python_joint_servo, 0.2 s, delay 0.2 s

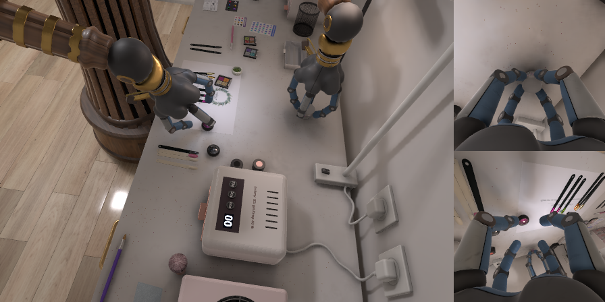R joints 42 74 -111 89 99 -46 -58, 690 -71 827, 0 52 -85, -12 85 52, 66, tips 0 -43 179, 43 0 179, 0 42 178, -42 0 179. L joints 26 63 -83 54 64 -80 -39, 837 224 793, 0 0 -100, -38 92 0, 34, tips 0 28 179, 22 0 180, 1 -26 181, -36 -2 180. Torso joints 391. Camera 1131 -360 1442, -40 38 -84, 61 79 7
right.servo_j([0.735, 1.287, -1.940, 1.548, 1.724, -0.809, -1.021])
right.gripper.move(0.066)
right.move_thumb(0.000, -0.043, 0.179)
right.move_index(0.043, 0.000, 0.179)
right.move_middle(0.000, 0.042, 0.178)
right.move_ring(-0.042, 0.000, 0.179)
left.servo_j([0.459, 1.102, -1.444, 0.939, 1.115, -1.389, -0.685])
left.gripper.move(0.034)
left.move_thumb(0.000, 0.028, 0.179)
left.move_index(0.022, 0.000, 0.180)
left.move_middle(0.001, -0.026, 0.181)
left.move_ring(-0.036, -0.002, 0.180)
torso.move(0.391)

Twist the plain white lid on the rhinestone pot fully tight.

right.move_thumb(0.000, -0.042, 0.179)
right.move_middle(0.000, 0.042, 0.179)
right.move_ring(-0.043, 0.000, 0.179)
left.gripper.move(0.019)
left.move_thumb(0.000, 0.003, 0.165)
left.move_index(-0.014, 0.001, 0.156)
left.move_middle(0.000, 0.011, 0.157)
left.move_ring(0.001, 0.000, 0.159)
